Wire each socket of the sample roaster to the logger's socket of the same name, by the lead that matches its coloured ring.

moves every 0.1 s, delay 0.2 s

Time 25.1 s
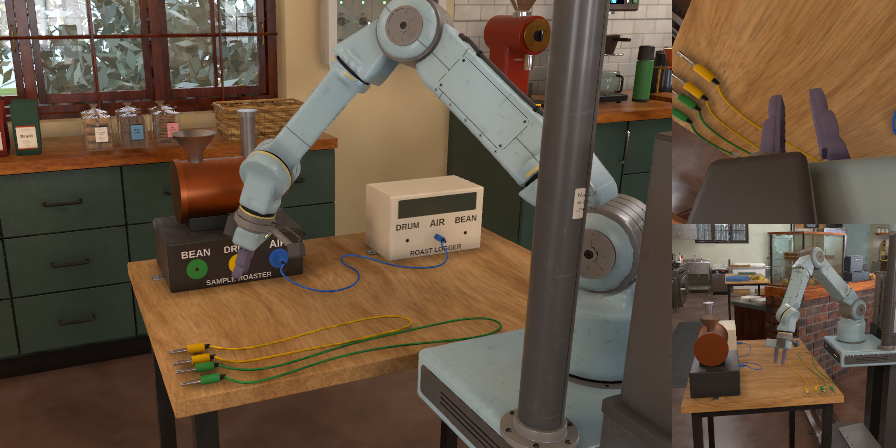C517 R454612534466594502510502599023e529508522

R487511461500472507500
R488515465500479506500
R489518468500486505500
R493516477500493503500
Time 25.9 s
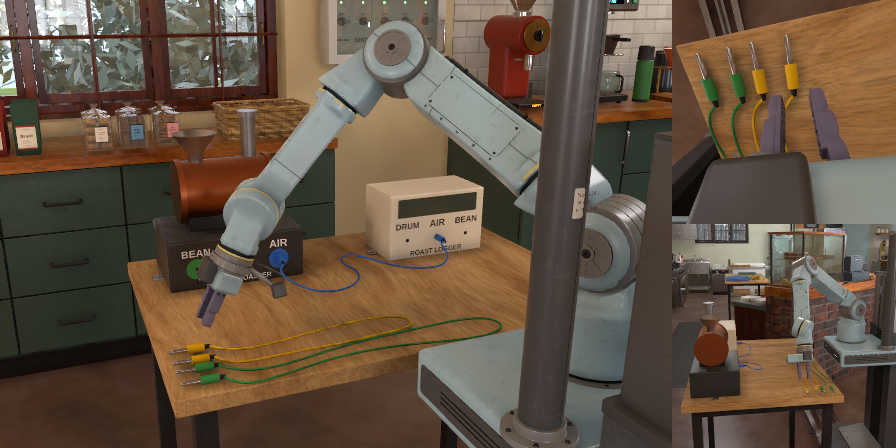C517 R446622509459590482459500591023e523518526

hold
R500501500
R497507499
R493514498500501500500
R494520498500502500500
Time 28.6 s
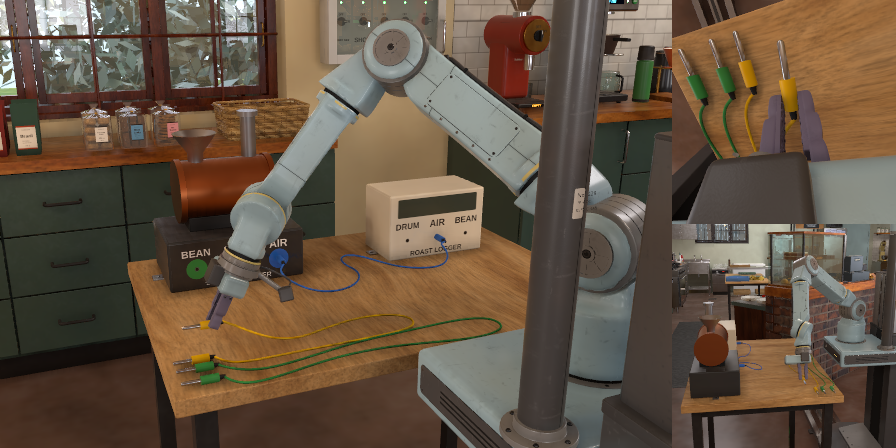C517 R452620516460591486470501595012e529512527

R544493541500523494500
R544497540501523495500
R544498540501523496500
R544498541501524497500
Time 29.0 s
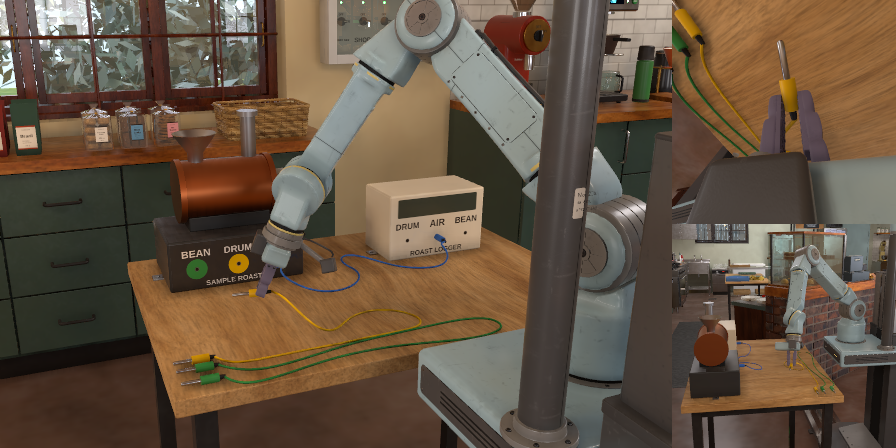C517 R474615535465594500507502600012e539502525

R544498542502524498500
R544499542502524499500
R544498542502523499500
R544499542502523500500
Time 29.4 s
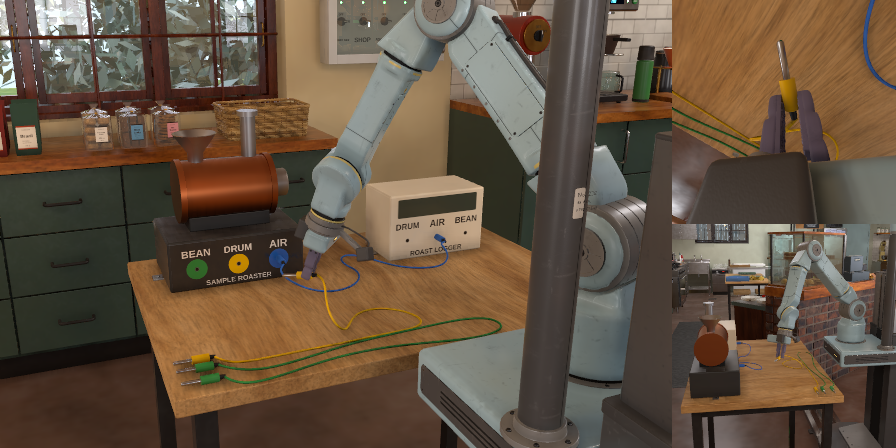C517 R493615553470595514541500591012e546497525

R544498541503524501500
R545499542504524502500
R544500543504523502500
R543503544504523503500
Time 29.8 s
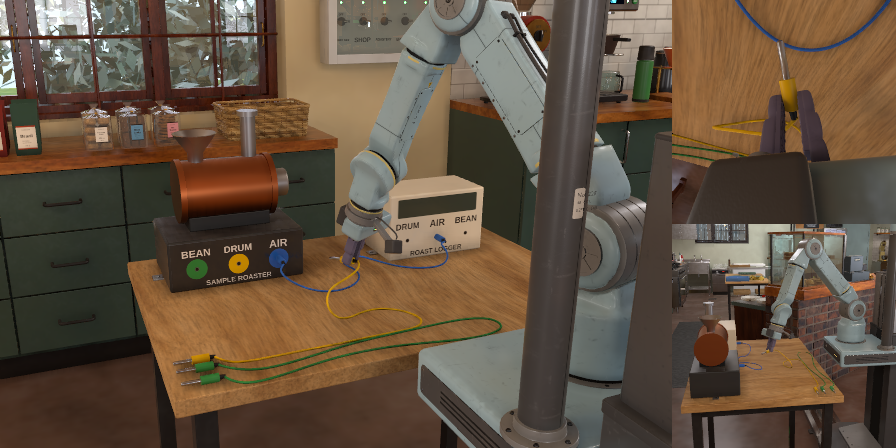C517 R510614569475594525567498574012e551496526

R542505545504523504500
R539509543503519504500
R535512541503514503500
R526514534502508502500
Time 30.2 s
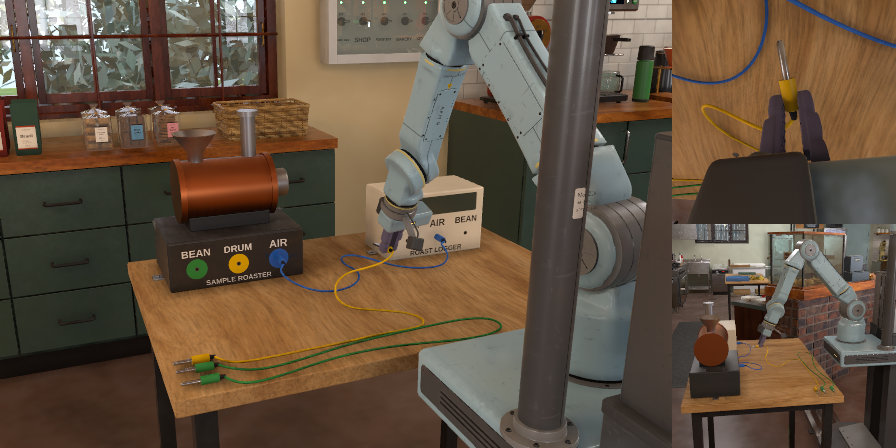C517 R528615588481591538588499547012e556499534

R517514526
R510511518501501500500
R505507510
R501504504500500500500
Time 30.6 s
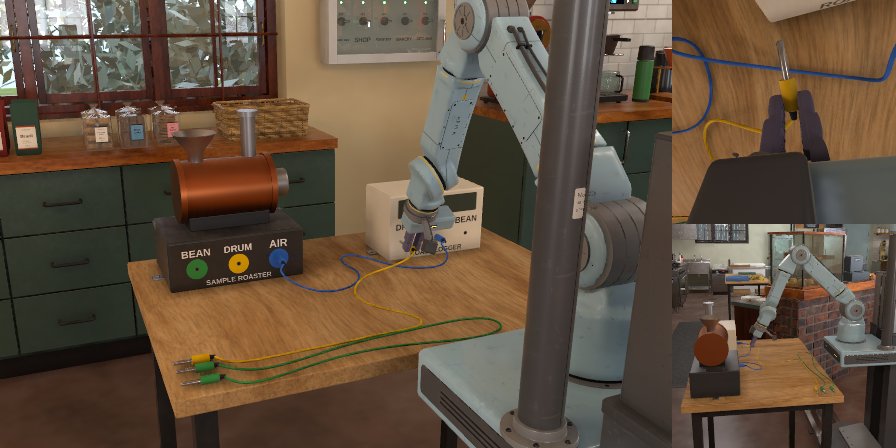C517 R538621601483590541592500538012e561505543

hold
R500500500
hold
hold
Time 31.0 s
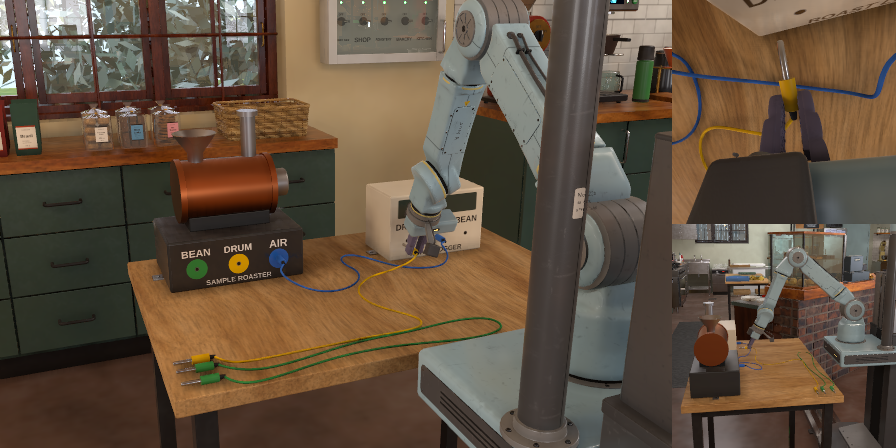C517 R539623603483589541593500538012e562506544

hold
R502499502
R504499504
R506500506
R507500507
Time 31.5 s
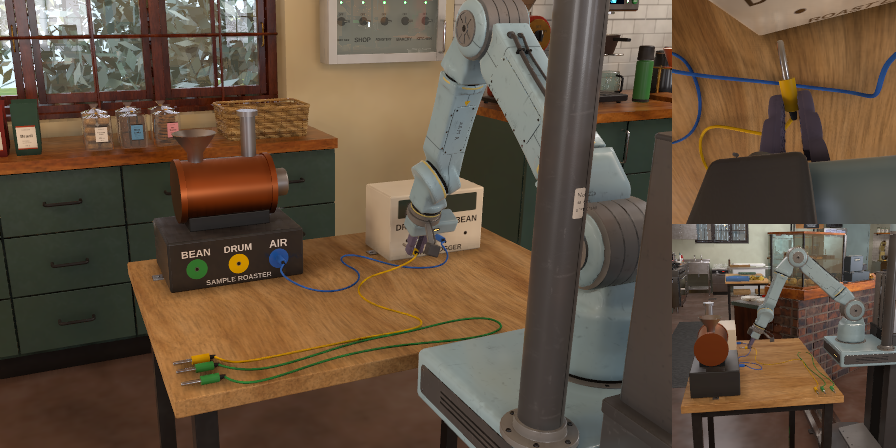C517 R540623604483589541593500538012e563506545

R505500507
R503500506
R500500507
R498500507
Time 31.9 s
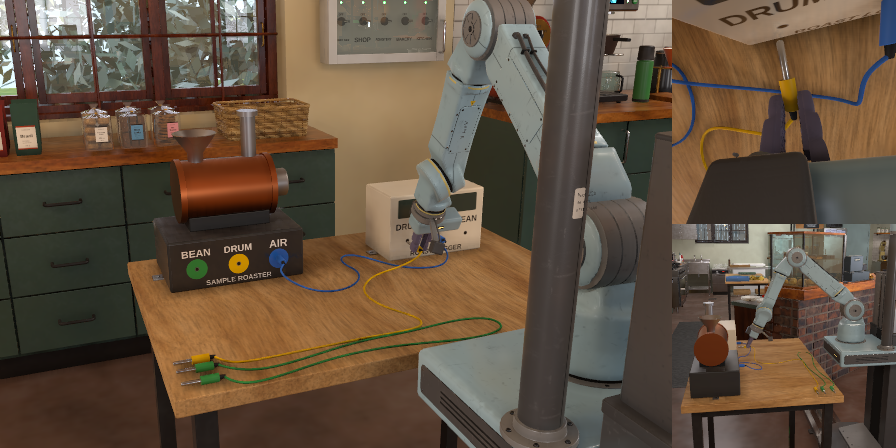C517 R542623606483590541593500538012e565507546

R497500508
R496500509
R496500510
R495500510
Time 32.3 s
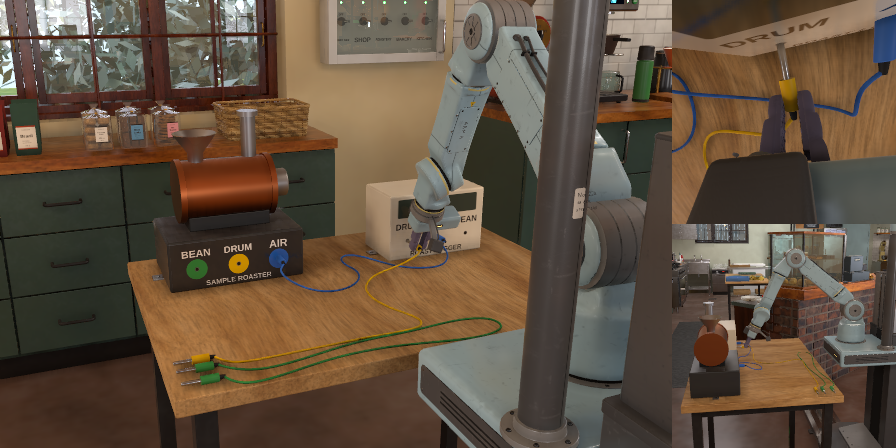C517 R541623609483590541593500538012e565508548

R495500511
R495500511
R495500513501500501500
R494500513
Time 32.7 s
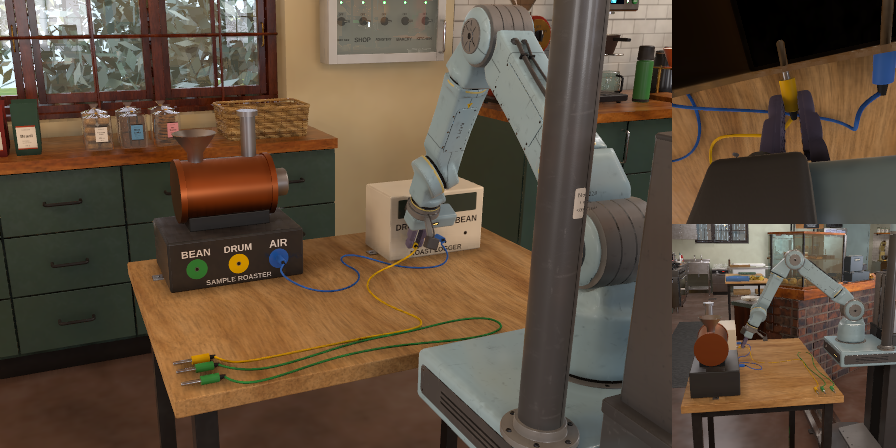C517 R540623613484590541593500537012e565510549

R495500511
R495500511
R495500512
hold
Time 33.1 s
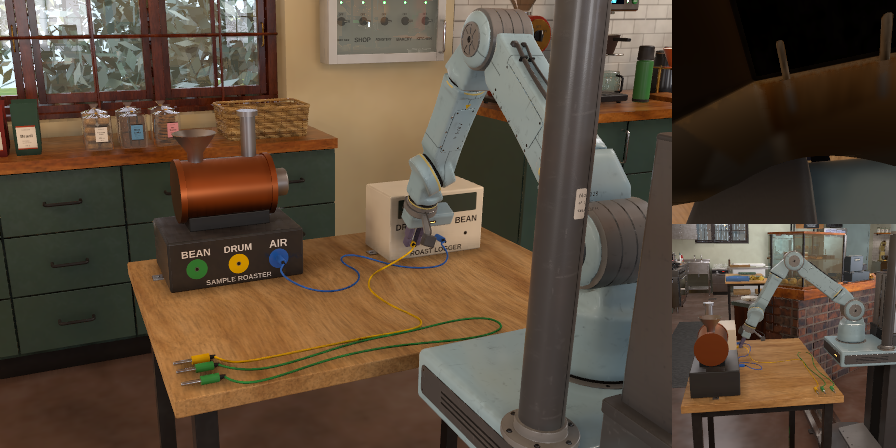C517 R539623615484590540593500537013e565511550

hold
R498500505
R500500499503499501500
R501500498
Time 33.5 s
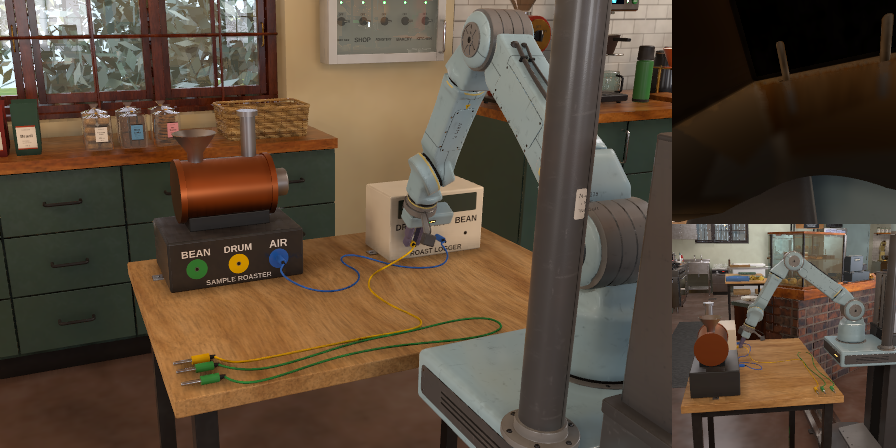C517 R539623615484590540593500537012e565511550

hold
hold
R500500500
hold
hold
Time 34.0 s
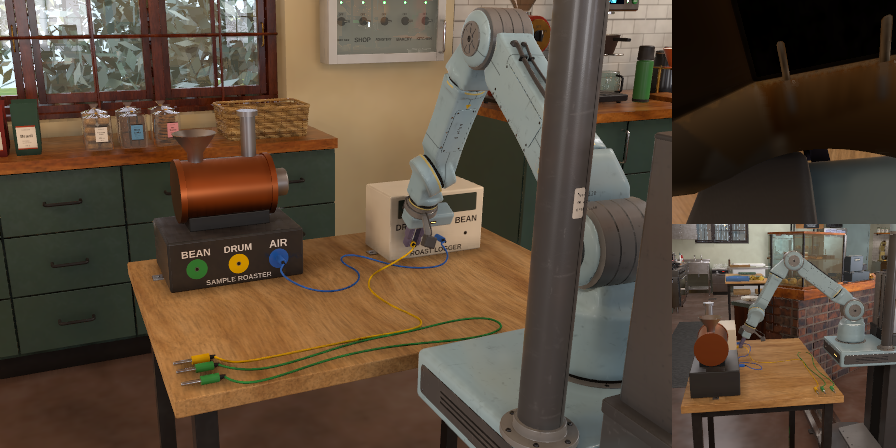C517 R539623615483589541593500538012e565511550

hold
R500500500500500500510
hold
hold
hold
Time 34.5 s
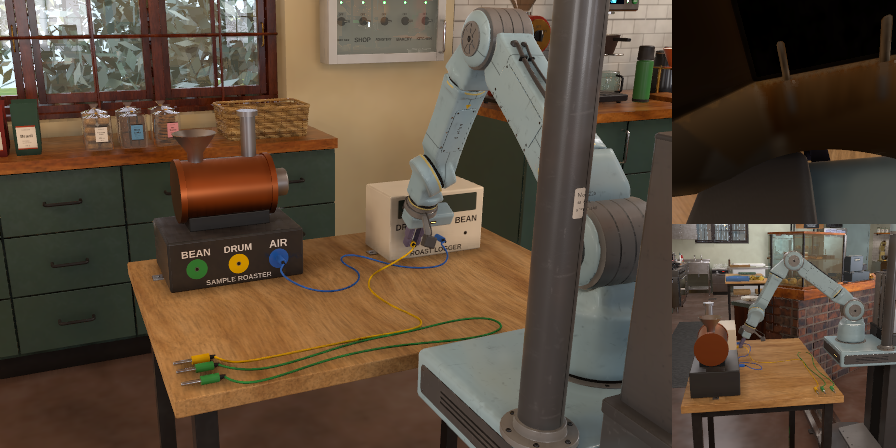C517 R539623615483590541593500538019e565511550

hold
hold
R499491492
R495483482
R485478468499497499500
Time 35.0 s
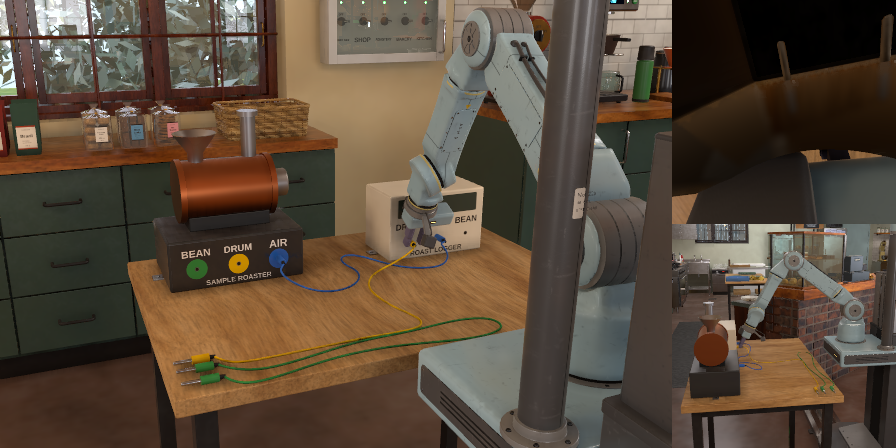C517 R539622614483590541593500538023e565509549

R474480459498494498500
R467484452498488497500
R464490450497482496500
R461495449496478496500
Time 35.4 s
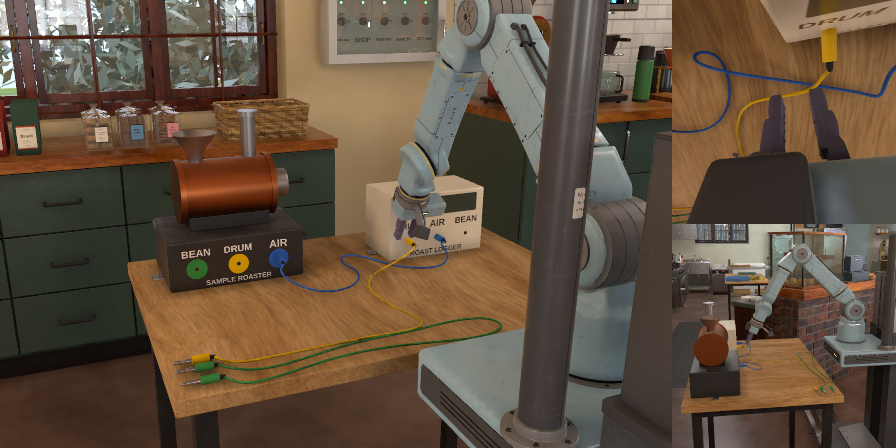C517 R529613597481591538589499546023e559500537

R460497450496477496500
R460498451496477497500
R460499451496477498500
R460500451497476499500
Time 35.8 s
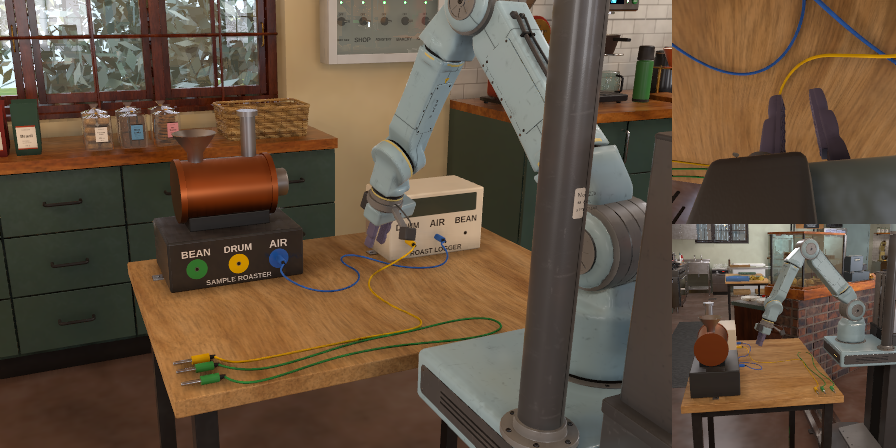C517 R512611575476594525568497573023e555496529

R460500451498476499500
R460499451498476500500
R459499451498476501500
R460500452498477502500
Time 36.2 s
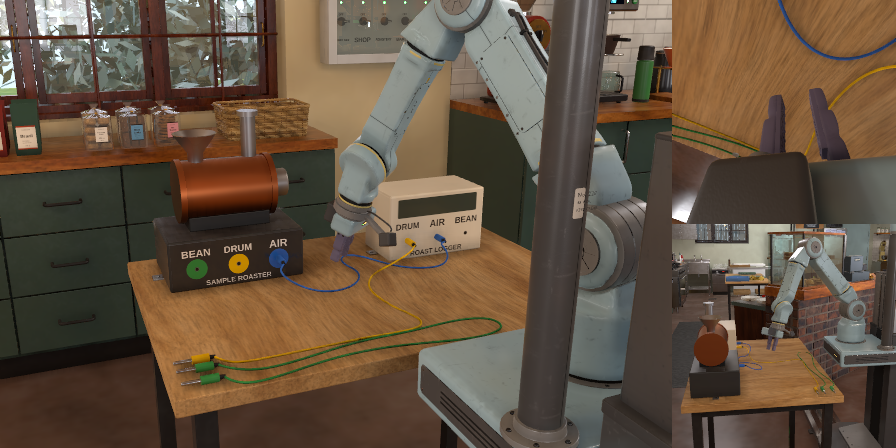C517 R494611554471595512538499593023e550495525

R460500452498477503500
R459500451499476504500
R460501451499476504500
R460504452500477505500
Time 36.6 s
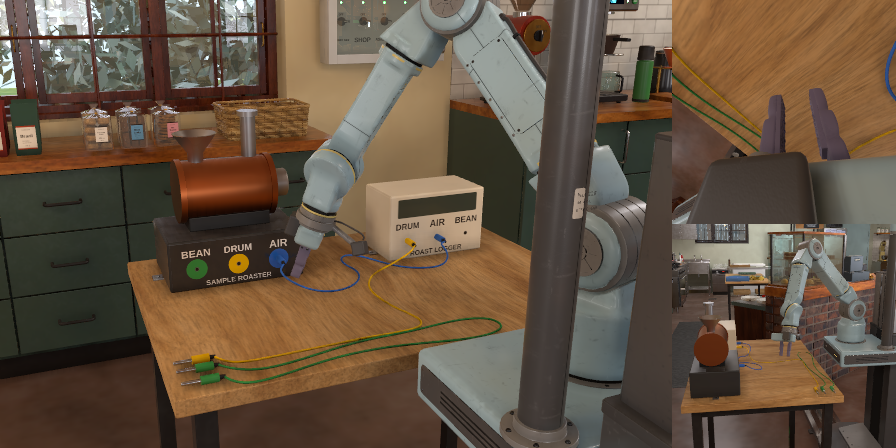C517 R477611533465594499503502600023e544499525

R461507453500478506500
R462511454500481506500
R465514458500485505500
R472516466500491503500
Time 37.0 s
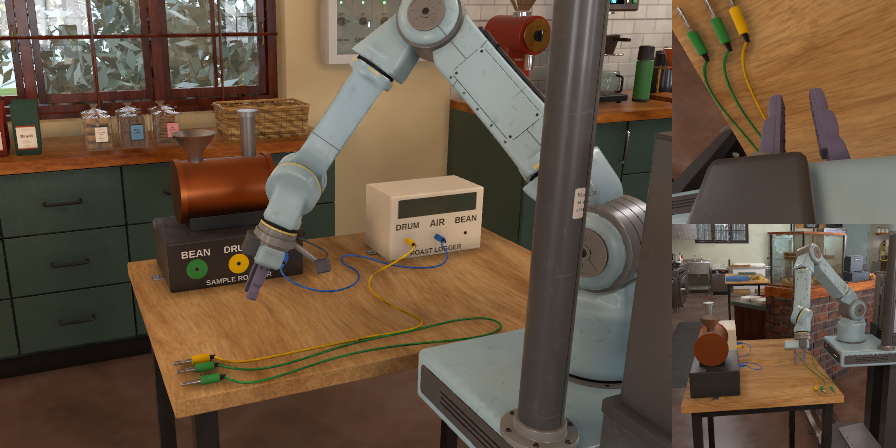C517 R458615510460591486468501595023e533506524

R479517474500496501500
R487514484500498501500
R493510491
hold
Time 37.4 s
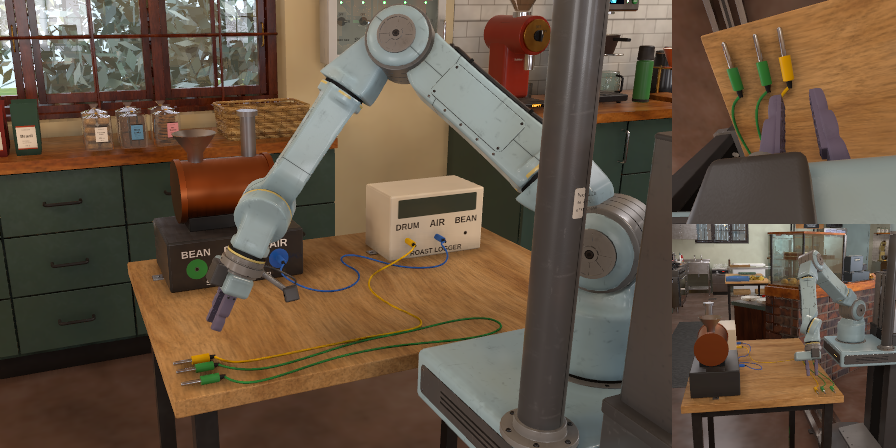C517 R450621501460590483461500592023e522513519

R499501499
hold
hold
R496507499
R493515497500501500500
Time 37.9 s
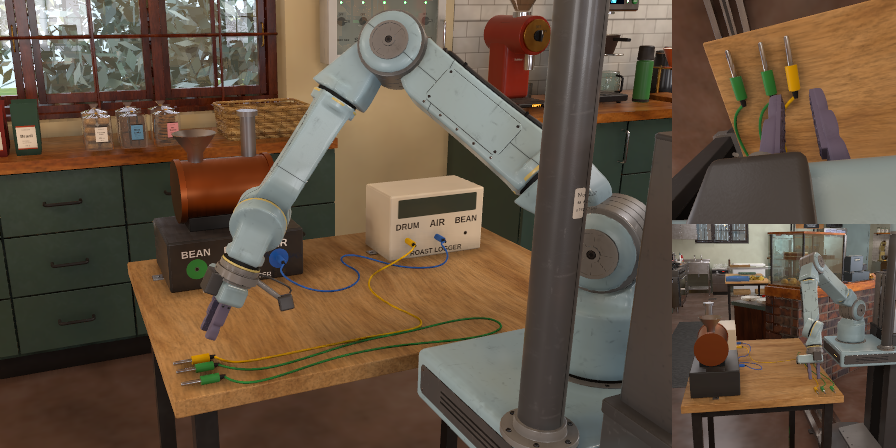C517 R449622500459590483461500592023e521513518

R494520498
R497519499
R499516500
R500511500
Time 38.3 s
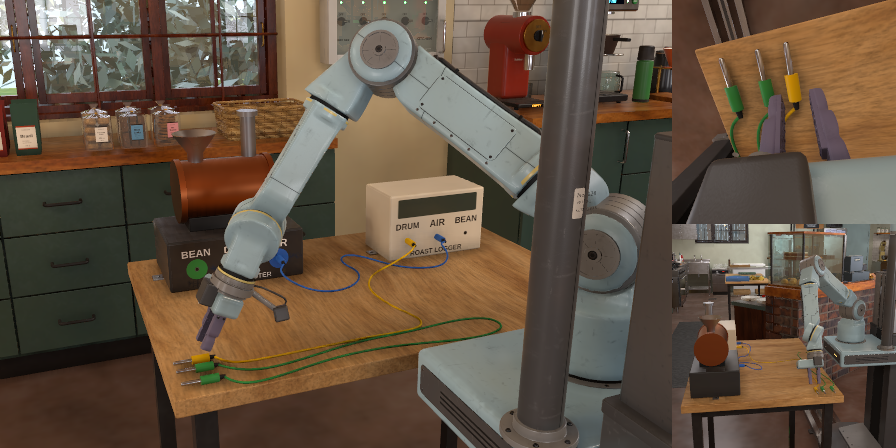C517 R447628499459590483462500593023e516519517

R501505500
hold
hold
R500500500
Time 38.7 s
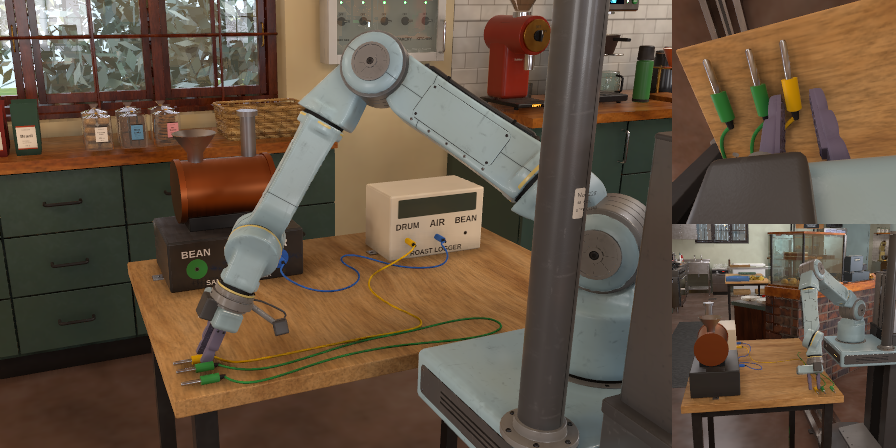C517 R447632499459590483462500593023e515521517

R500500500500500500477
hold
hold
hold
hold
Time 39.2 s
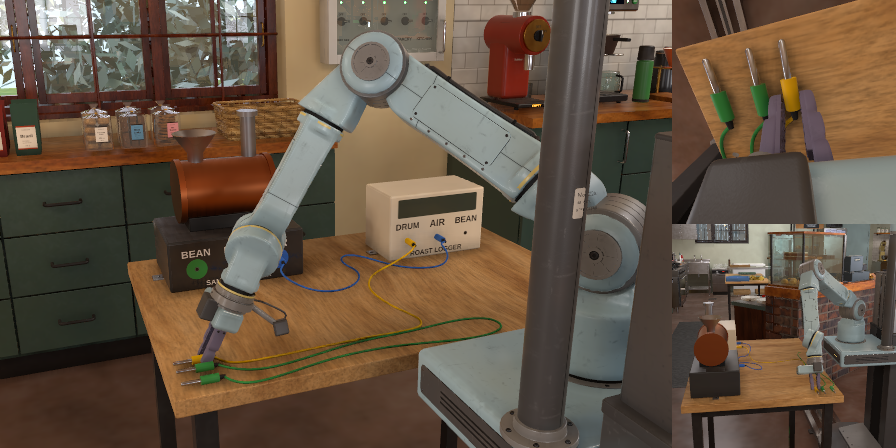C517 R447632499459590483462500593013e515520517

hold
hold
hold
R500489502500501499500
R500477507500503499500
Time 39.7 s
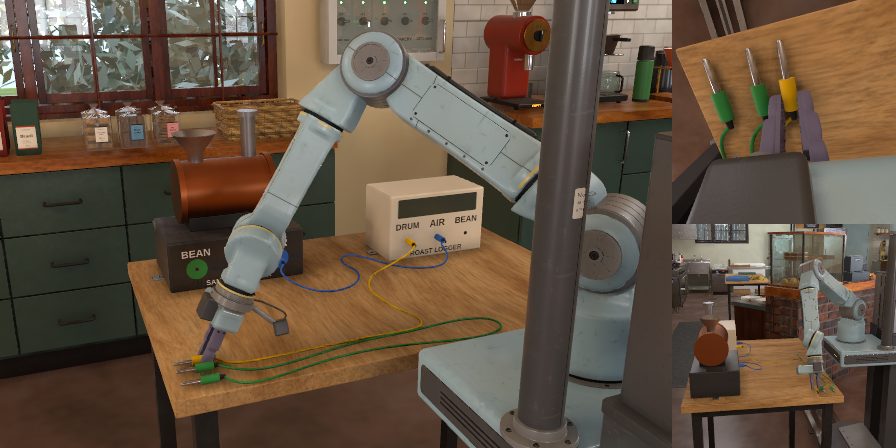C517 R447632499459590483462500593012e515520517

R500469517500511497500
R500470527499520494500
R499476533500525493500
R500484536500528493500
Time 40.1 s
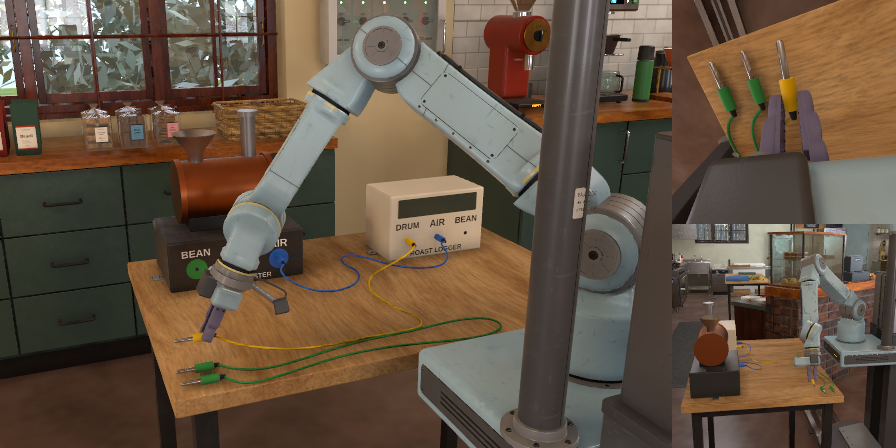C517 R447621506461592489478502597012e520513516

R500490536501529495500
R500493538501529496500
R500495539502529497500
R500497539502529498500
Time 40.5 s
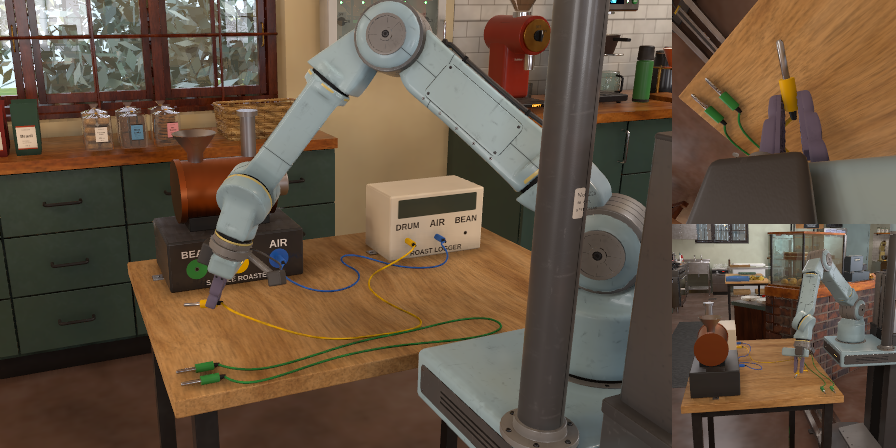C517 R447615522467594505520502598012e519509508

R500499539503529499500
R501501540504529500500
R501502539504529502500
R501502539504529503500
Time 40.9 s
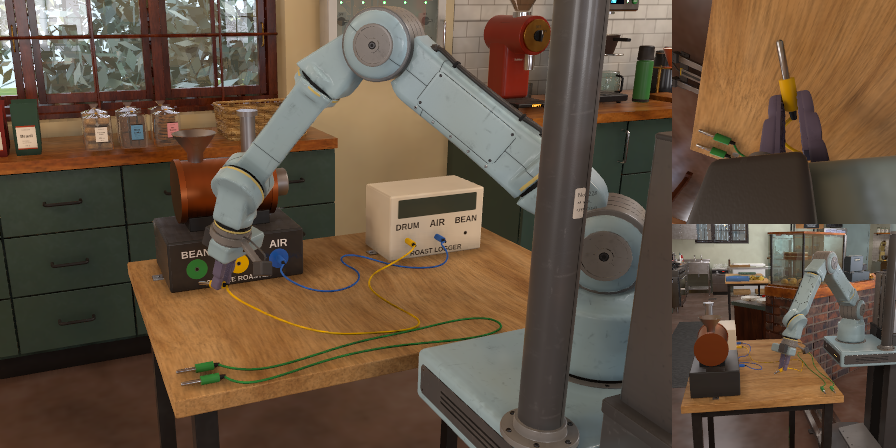C517 R448615541475594524564498577012e514511502

R502506539505528504500
R503508538505526505500
R504511535504520504500
R505514532503513503500
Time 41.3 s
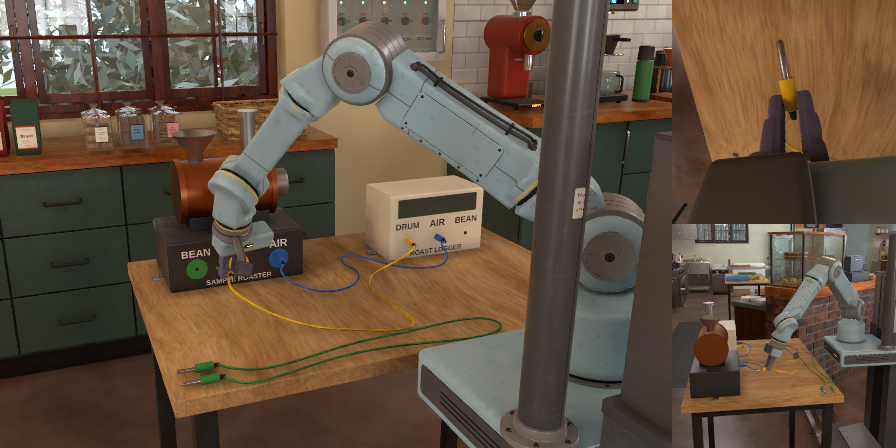C517 R448617556481591537587499548012e508519498

R504513524502507502500
R503509514
R501505506
hold
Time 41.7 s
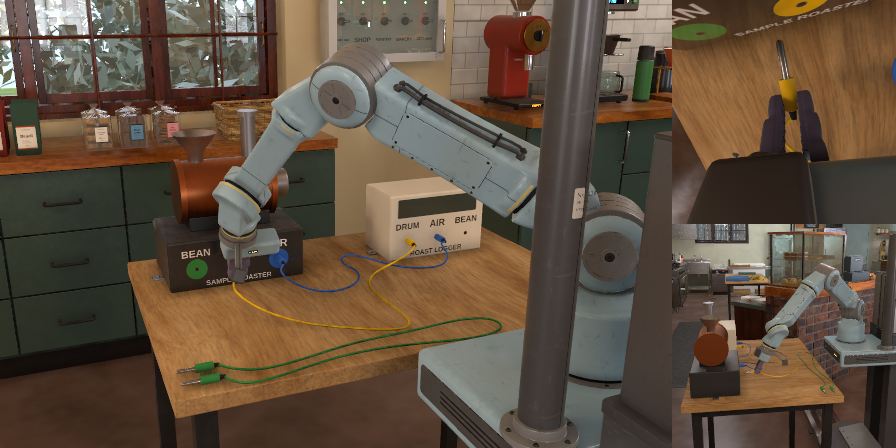C517 R450622566483589542593500537012e505525501

hold
hold
R502500502
R505500504
R507499506
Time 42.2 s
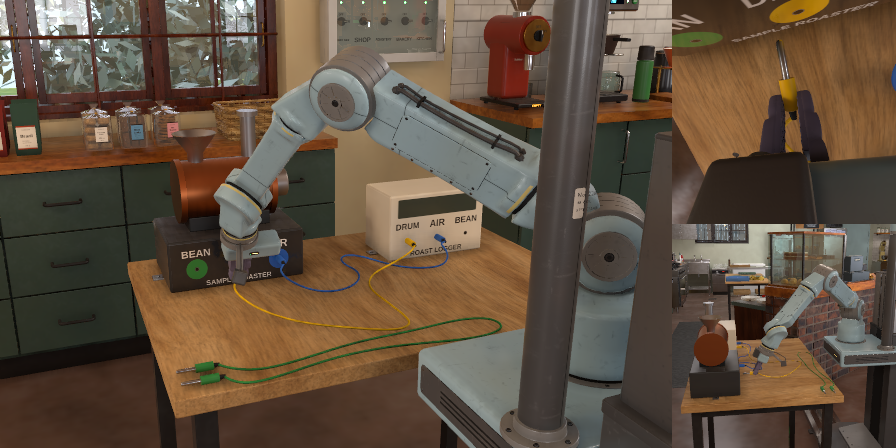C517 R450622567483589542593500537012e505525502

R506499506
R504500506
R503500506
R500500507
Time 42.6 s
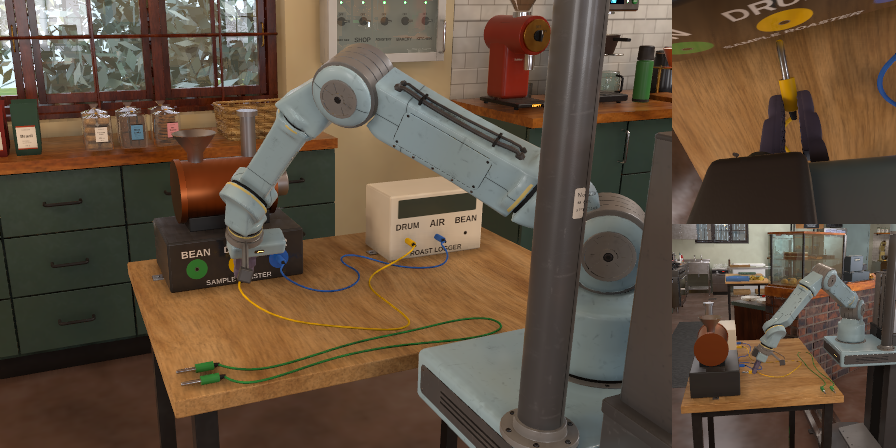C517 R453622569483589542593500537012e506525504

R498500507
R497500508
R497500509
R496500510
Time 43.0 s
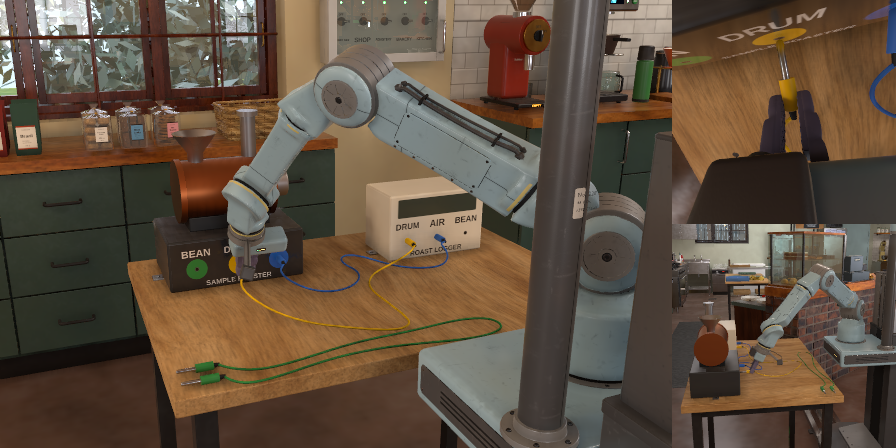C517 R453622573483589542593500537012e506526506

R496500510
R496499512
R496499512
R496499513
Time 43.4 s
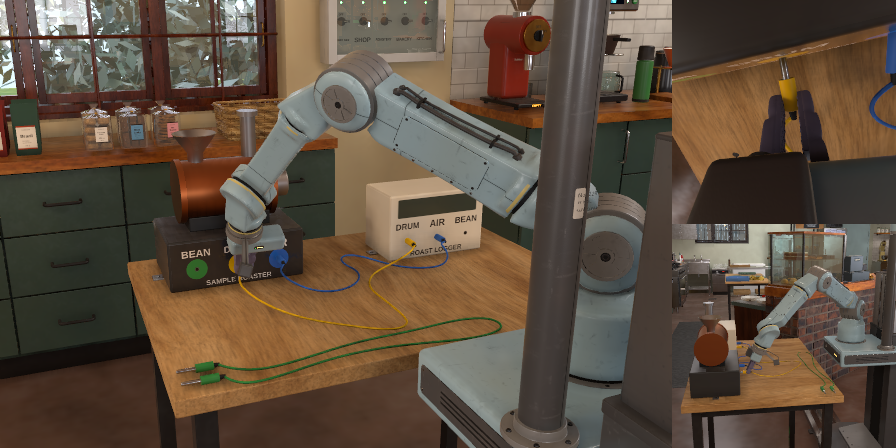C517 R451622576484590541593500537012e506528509

R495500516
R495499516
R497499511
R497499511
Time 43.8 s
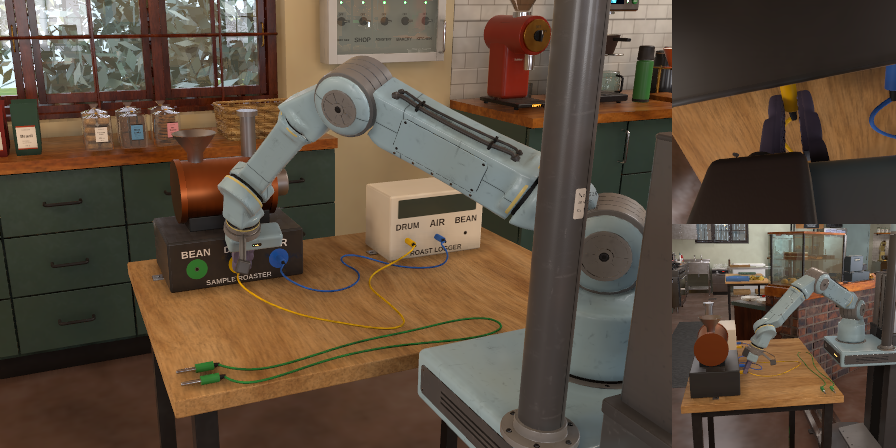C517 R450623579484590540593500537012e506530512

hold
hold
hold
R499499504
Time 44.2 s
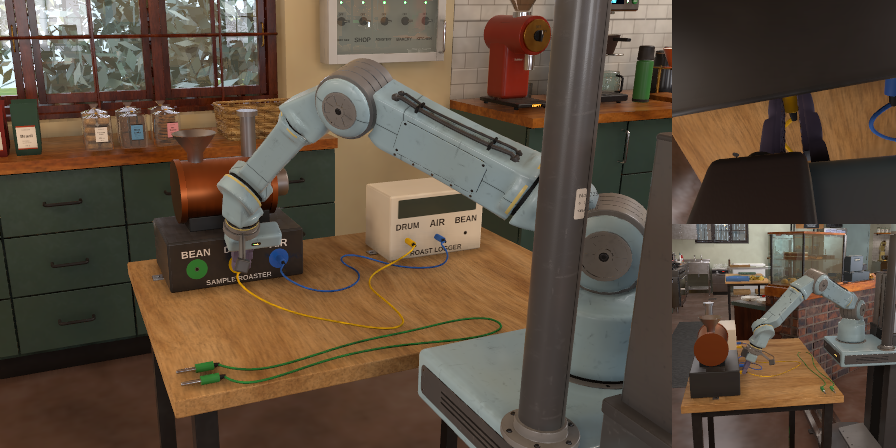C517 R450623579484590540593500537012e506530512

R501499499
R501499498
R501499498500500500500
hold
hold
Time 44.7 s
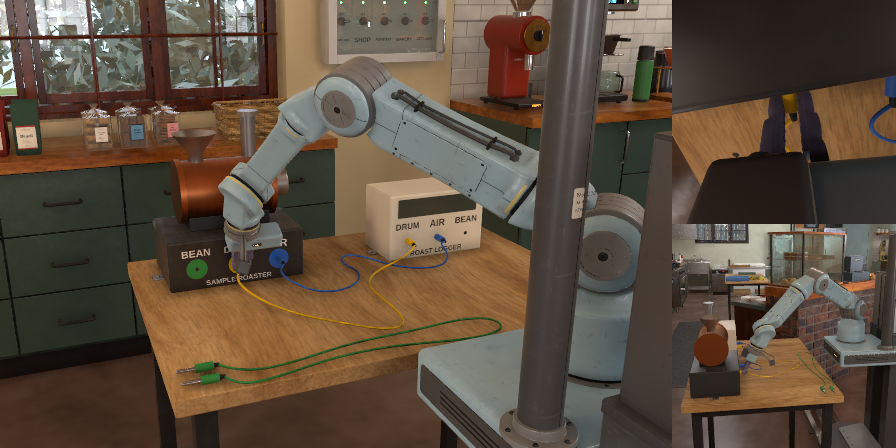C517 R450623579483589541593500537012e506530511

R500500500500500500500
hold
hold
hold
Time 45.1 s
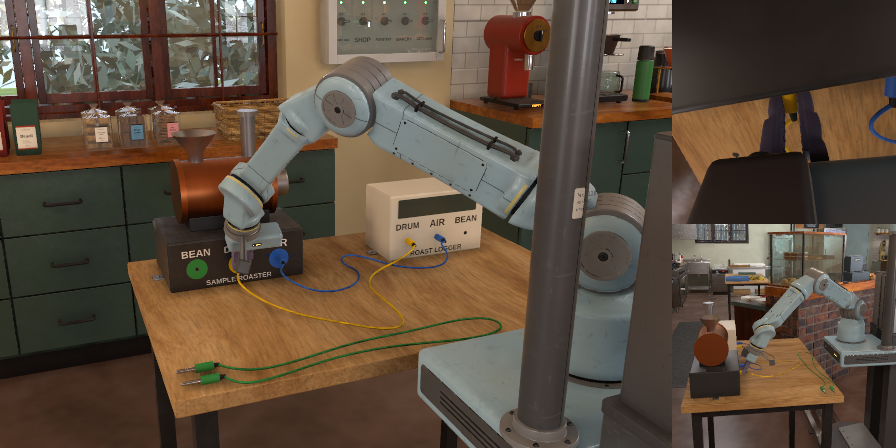C517 R450623579483590541593500538012e506530512

R500500499500500500511
hold
hold
hold
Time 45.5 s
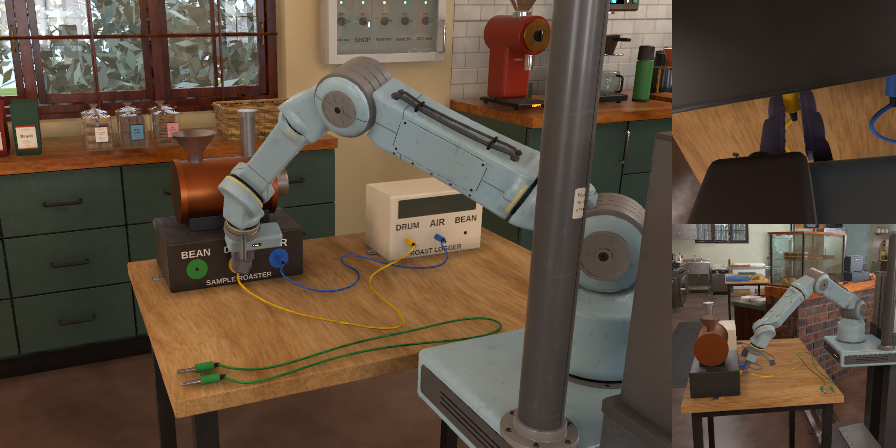C517 R450623579483590541593500538023e506530511

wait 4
R501499501
hold
hold
R501490492
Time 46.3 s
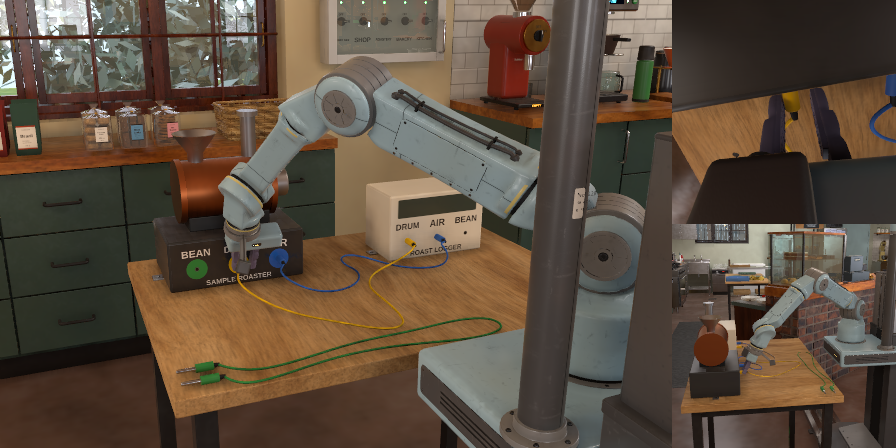C517 R450623579483590541593500538023e506529511

R502481480500499499500
R501477464499492498500
R501480454497484496500
R501485451495477495500
